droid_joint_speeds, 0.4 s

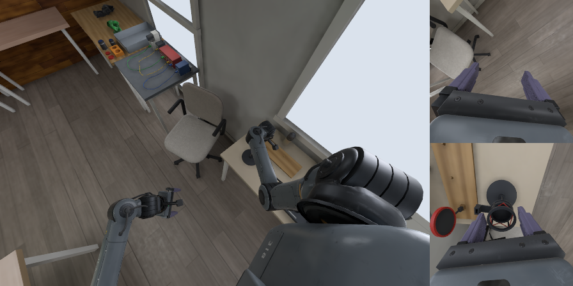R joints 3 -3 46 88 62 -85 -111, 250 -525 178, -1 0 -100, -5 100 0, 69. L joints 40 18 -64 82 -75 -32 164, 399 2 247, -8 -30 -95, -53 82 -22, 94. Torso joints 733. Base. Camera 199 -49 1045, 28 -35 -89, -78 -62 0

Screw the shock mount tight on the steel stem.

[-0.12, -0.03, 0.01, 0.10, -0.56, -0.08, -0.48, 0.26, 0.00, 0.00, 0.00, 0.00, 0.00, 0.00, 0.00, 0.00, 0.000, 0.000, 0.000, 0.000]
